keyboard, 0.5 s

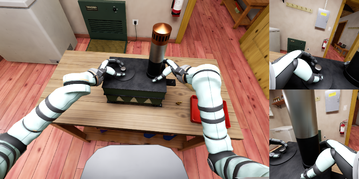R 83 412 341, -78 62 7, 8 -1 100, 74, tips 13 -4 104, 20 83 105, 5 83 105. L -53 409 351, 82 52 22, 26 0 -97, 34, tips 12 -16 105, 20 -62 105, 6 -63 105. Base. Camera 600, 0 85 52, 100 0 0

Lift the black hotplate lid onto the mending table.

R> x1 L> d1 w1 x13 thumb 0 -8 0 index 0 7 0 middle 0 5 0
